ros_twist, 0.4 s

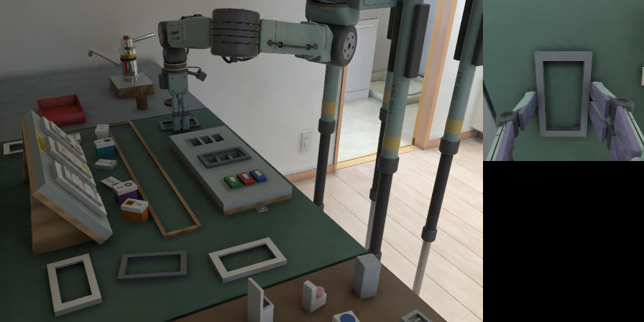R 569 -225 20, 0 0 -100, 16 99 0, 65. Base. Camera 946 974 540, -38 -80 -47, -90 43 0

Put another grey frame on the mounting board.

twist: {linear: {x: -0.002, y: 0.031, z: 0.020}, angular: {x: 0.00, y: 0.00, z: 0.04}}
gripper: {position: 0.050}
cmd_vel: {linear: {x: 0.000, y: 0.000}, angular: {z: 0.000}}
